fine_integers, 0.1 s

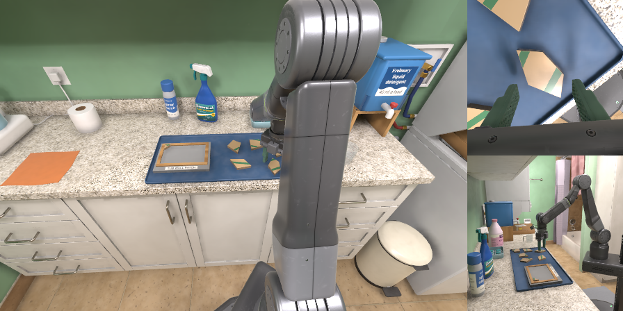R 458 231 920, 0 0 -100, -8 -100 0, 65. Camera -99 47 1467, 62 41 -67, 55 -84 0
45771,23127,92015,-31359,1221,23,6489

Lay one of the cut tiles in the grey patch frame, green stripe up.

45665,23095,91652,-31359,1222,22,6489
